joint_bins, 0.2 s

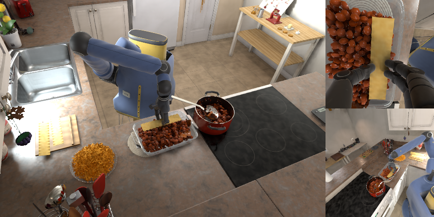R joints 143 -7 -88 104 -66 50 -11, 376 316 82, -2 -2 -100, -71 -70 3, 22, tips 0 -23 176, 15 22 178, -15 22 177. Torso joints 369. Base. Camera 1236 609 1093, -67 -23 -71, -36 93 4

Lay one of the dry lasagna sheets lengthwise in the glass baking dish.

127 128 127 129 129 126 129 27 128 131 127 128 126 127 128 126 127 128 128 128 128
